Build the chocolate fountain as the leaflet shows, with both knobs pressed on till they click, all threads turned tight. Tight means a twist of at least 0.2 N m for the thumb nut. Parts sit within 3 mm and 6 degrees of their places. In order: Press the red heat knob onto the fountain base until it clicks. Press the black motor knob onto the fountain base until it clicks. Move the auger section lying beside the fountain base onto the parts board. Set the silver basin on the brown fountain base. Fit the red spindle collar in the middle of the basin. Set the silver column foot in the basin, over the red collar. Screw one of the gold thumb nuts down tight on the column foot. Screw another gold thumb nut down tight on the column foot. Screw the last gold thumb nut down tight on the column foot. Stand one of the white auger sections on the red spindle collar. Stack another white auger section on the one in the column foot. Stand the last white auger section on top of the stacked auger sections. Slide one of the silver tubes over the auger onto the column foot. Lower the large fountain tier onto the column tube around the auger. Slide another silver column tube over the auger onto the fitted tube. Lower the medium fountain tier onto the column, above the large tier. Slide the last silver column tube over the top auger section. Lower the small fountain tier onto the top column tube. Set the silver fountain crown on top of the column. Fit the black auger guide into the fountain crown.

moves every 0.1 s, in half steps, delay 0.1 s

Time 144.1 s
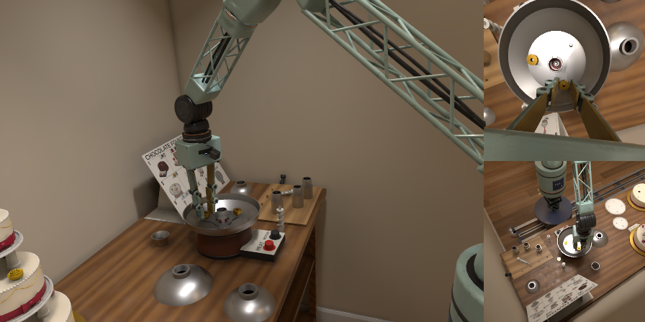C519 R459634524500600500428500430031e525467471

R500500500500418500500
R500500500500418500500
R500500500500418500500
R500500500500418500500
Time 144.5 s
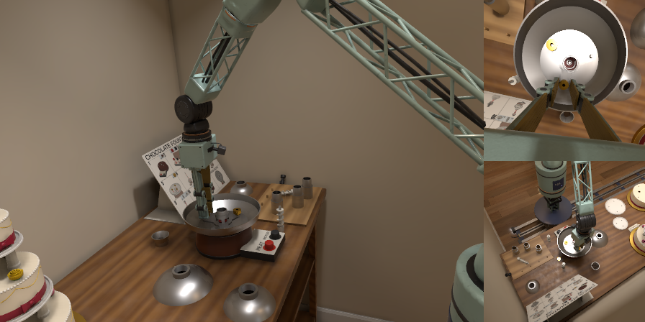C519 R459634524500600500481500402031e525467471

R500500500500418500500
R500500500500418500500
R500500500500418500500
R500500500500418500500
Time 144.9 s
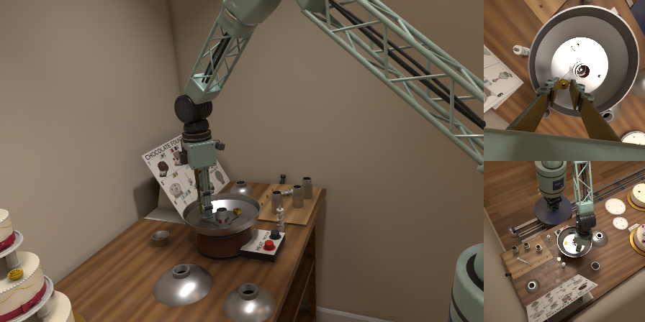C519 R459634524500600500540500408031e525467471

R500500500500418500500
R500500500500418500500
R500500500500418500500
R500500500500418500500
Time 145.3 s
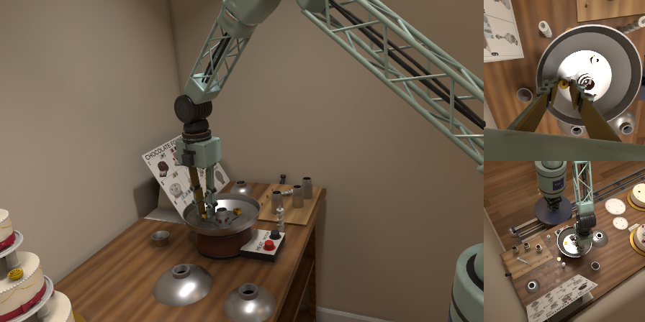C519 R459634524500600500585500448031e525467471

R500500500500418500500
R500500500500418500500
R500500500500418500500
R500500500500418502500
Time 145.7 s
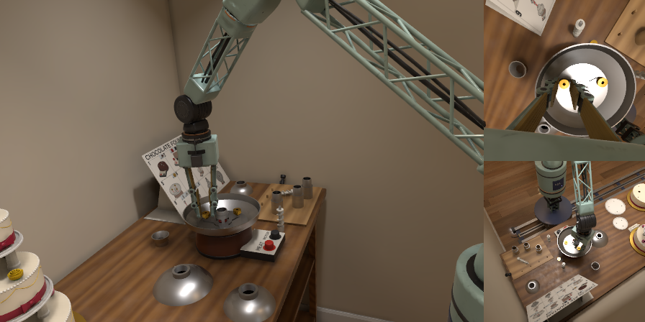C519 R459634524500600500599500513031e525467471

R500500500500418502500
R500500502500442500500
hold
R500500500500496500500
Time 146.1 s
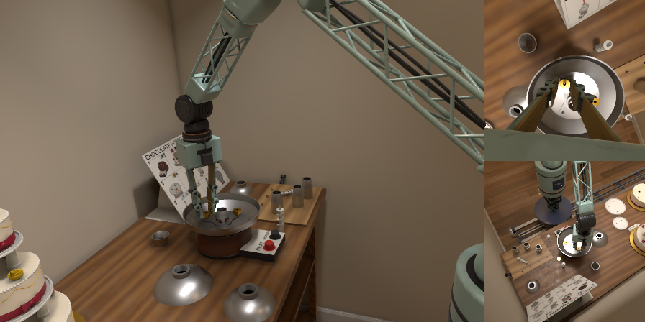C519 R459634524500600500583500556031e525467471

R500500500500500500483
R500500500
hold
hold
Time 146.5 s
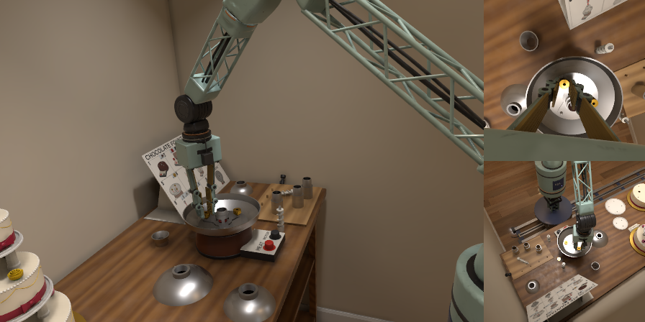C519 R459633524500600500581500558026e525467471

R500500500500502500500
R500500500500524500500
R500500500500556500500
R500502500500578500500
